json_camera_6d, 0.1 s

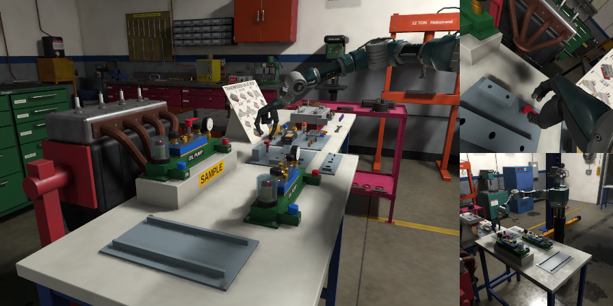R 148 -85 1338, 0 97 25, -91 -11 40, 31, tips 15 24 124, 23 69 126, 7 70 126, -9 40 66, -21 39 59. Base. Camera 392, -1 -96 -28
{"arm": {"position": [0.148, -0.085, 1.338], "rotation": [-0.418, 0.223, -0.881, -0.909, -0.108, 0.404], "gripper": 0.031, "thumb": [0.015, 0.024, 0.124], "index": [0.023, 0.069, 0.126], "middle": [0.007, 0.070, 0.126], "ring": [-0.009, 0.040, 0.066], "little": [-0.021, 0.039, 0.059]}, "base": [0.000, 0.000, 0.000]}

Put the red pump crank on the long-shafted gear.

{"arm": {"position": [0.149, -0.075, 1.341], "rotation": [-0.419, 0.223, -0.880, -0.908, -0.108, 0.404], "gripper": 0.031, "thumb": [0.015, 0.024, 0.125], "index": [0.023, 0.069, 0.126], "middle": [0.007, 0.070, 0.126], "ring": [-0.010, 0.040, 0.066], "little": [-0.021, 0.039, 0.059]}, "base": [0.000, 0.000, 0.000]}
